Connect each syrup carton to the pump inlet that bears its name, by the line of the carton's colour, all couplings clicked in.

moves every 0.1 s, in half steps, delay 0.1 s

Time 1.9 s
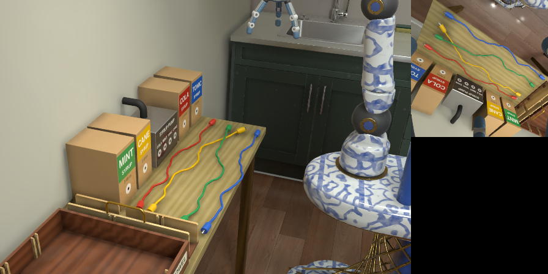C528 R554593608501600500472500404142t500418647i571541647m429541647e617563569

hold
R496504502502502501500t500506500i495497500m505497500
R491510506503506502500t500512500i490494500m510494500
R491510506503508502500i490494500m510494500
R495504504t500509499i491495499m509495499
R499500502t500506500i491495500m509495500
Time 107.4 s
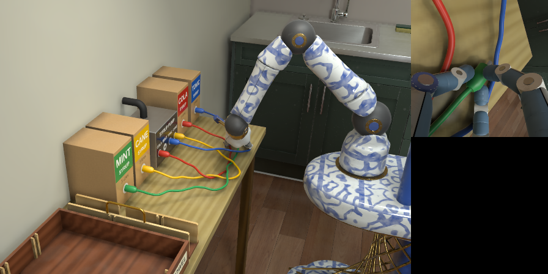C528 R535700622513564576591461516016t500484647i512506647m485511647e565588574

Rt500511495i487493493m513490493
R500500500t500512494i486493492m514489492
R500486500500498500500i486492491m515488491
R502468501501496498500t500514494i485492491m516488491
R501442498504494498500t500514493i486492491m517487490
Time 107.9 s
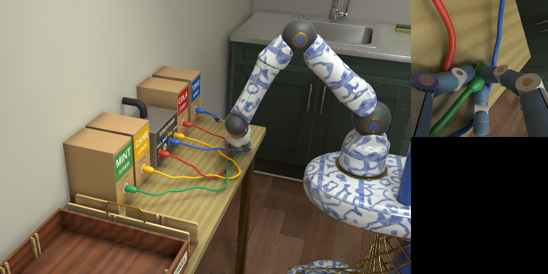C528 R534698622513564576591461517014t500485647i509505645m485511647e566588574

R498422496507490500500t500512495i489494494m514489492
R490400490510482500500
R480386483511472498500t500513494i488493493m516488491
R466392472511460498500t500515492i486492491m518487489
R452414464512452501500t500516491i485491490m519486488
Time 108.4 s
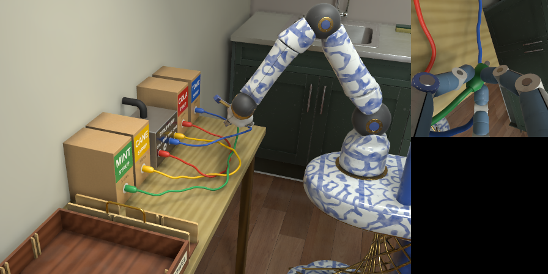C528 R531674620499558582586459530013t500485647i509505645m485511647e580576570

R444444458509448502500
R437468454506446502500
R434488454504446501500
R431504452503446502500
R431516452502446501500
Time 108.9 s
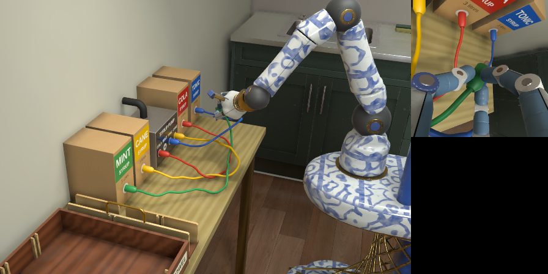C528 R514664608461553575564457564013t500485647i509505645m485511647e592569566

R430524453500446500500
R427534454498446499500
R426544455498446499500
R427562461495448496500
R432576467495452494500e440540548
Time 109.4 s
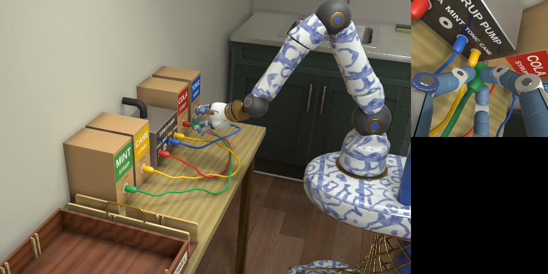C528 R494672596431553549527456586013t500486646i509505645m486512647e586572568

R445576480493464492500
R459568488493476492500t500515493i484492490m519484488
R475554494495486494500
R484540498496492495500
R491522498
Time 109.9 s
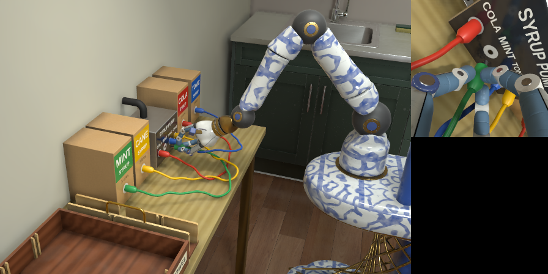C528 R483690590425560529503460591013t500486646i509505645m486512647e573582577

R496508499498498499500
hold
hold
hold
R493500502502504507500
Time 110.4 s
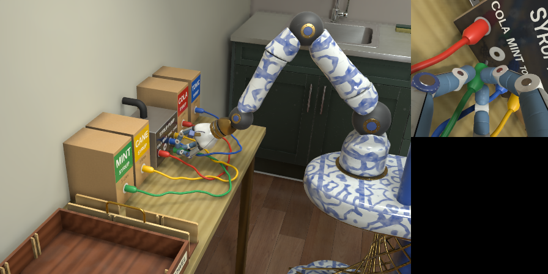C528 R482691590425560527501460592013t500486647i508505645m486512647e571583578

R488500503504510511500
R485502504506512512500
R485502504504512511500
R482500507503508510500
R482500507
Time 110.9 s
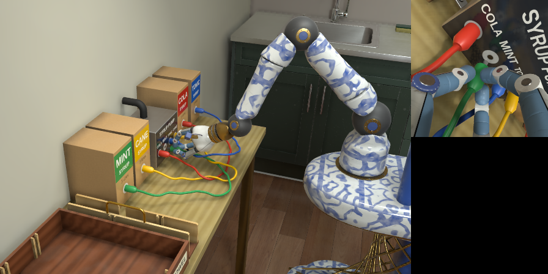C528 R479691591423553535512458590012t500486647i508505645m486512647e568586576

R482500507
R482498507
R485500507
hold
hold
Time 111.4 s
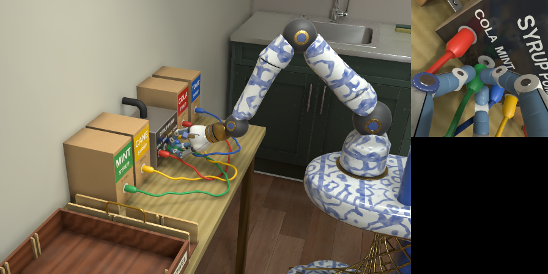C528 R477691592423552536513457590012t500486647i507505645m485512647e566588576

hold
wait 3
R495502504
R502502501
R508502499
R514500495500500500500
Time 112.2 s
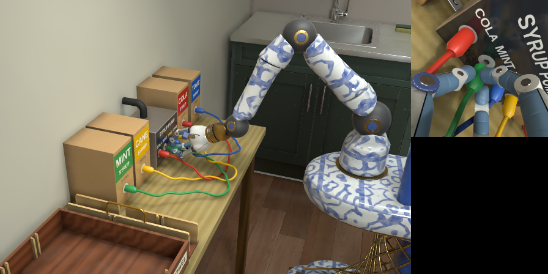C528 R478691592423552536513457590012t500486647i508505645m486512647e567588576

R518500493
R518500493
hold
hold
hold
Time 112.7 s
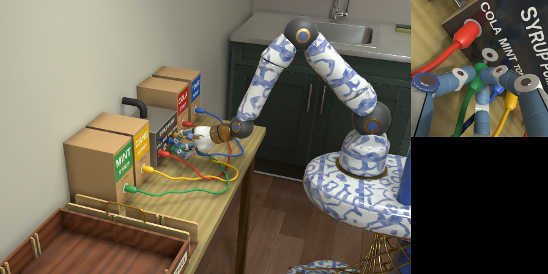C528 R481691591422552536512457589012t500486647i508505645m486513647e568586576

R496502499501506506500
R491502498503512510500
R486500502
R482498504
R482500507
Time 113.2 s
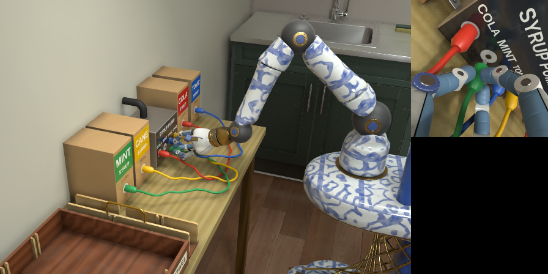C528 R479691591422548540518457588012t500486646i508505645m486513647e565589575

R484500505
R489498504
R491500506502500501500
hold
hold
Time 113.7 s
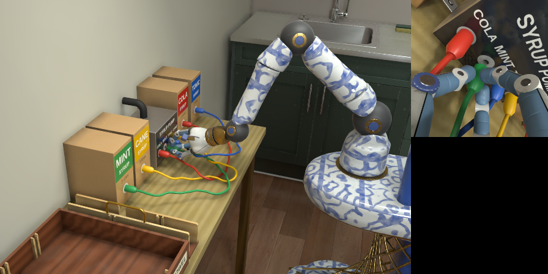C528 R477691592422549540519456588012t500486646i508505645m486512647e565589575

hold
hold
R503500500
R512500497
R512500497
R507498498
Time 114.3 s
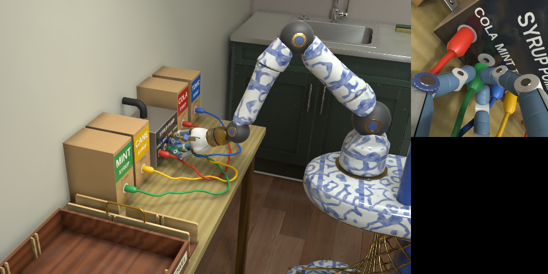C528 R478691591422548541519456588012t500486646i508505645m486513647e565589575

hold
hold
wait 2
R497500500
R496500502
R494500501
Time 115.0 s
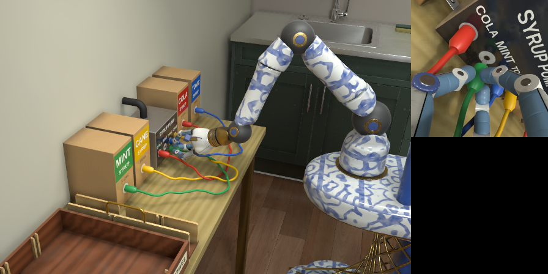C528 R479691591422548541519456588012t500486646i508505645m486513647e565589575

R493500502
hold
R496500502
hold
R496500502
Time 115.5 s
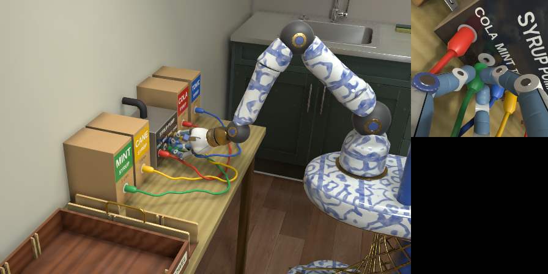C528 R478691591422548541519456588012t500486646i508505645m486513647e565589575

hold
R496500502
hold
R497500500
R496500502
